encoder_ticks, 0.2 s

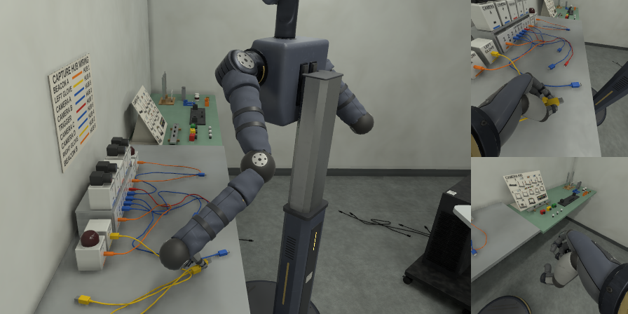R joints -46 13 52 137 70 -67 9, 265 -371 241, 19 49 -85, 93 -37 0, 17, tips 17 24 106, 17 69 108, 6 43 74, -10 40 66, -21 39 60. L joints -48 24 59 58 94 -101 -87, -52 494 58, -18 -58 -79, -96 26 3, 1, tips 16 -33 124, 16 -58 125, 6 -41 64, -9 -38 59, -20 -38 54. Torso joints 908. Base. Camera -666 1125 776, 57 -72 -40, -77 -64 5
1525,2196,2635,3607,2850,1285,2148,17,17,24,106,17,69,108,6,43,74,-10,40,66,-21,39,60,1498,2320,2720,2710,3113,900,1060,1,16,-33,124,16,-58,125,6,-41,64,-9,-38,59,-20,-38,54,908,0,0,2048

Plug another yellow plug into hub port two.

1525,2196,2635,3606,2850,1285,2148,17,16,24,106,16,70,108,7,43,74,-10,41,66,-21,39,59,1470,2264,2764,2823,3122,955,1209,0,21,-74,102,24,-19,101,6,-41,64,-9,-38,59,-19,-38,54,908,0,0,2048
